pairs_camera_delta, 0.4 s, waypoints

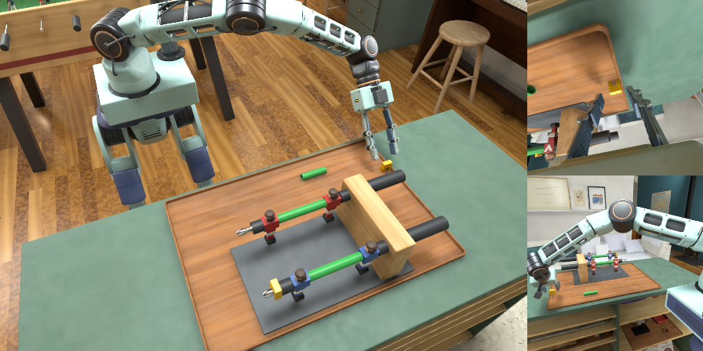R 340 -73 1029, 26 96 12, 93 -28 24, 52. Base. Camera 1592, -2 -66 -75

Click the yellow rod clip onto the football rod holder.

position x=+9 y=+28 z=+4 rotation rx=+0.0 ry=+0.2 rz=-0.5 | base forward=+0 left=+0 turn_left=+0.0
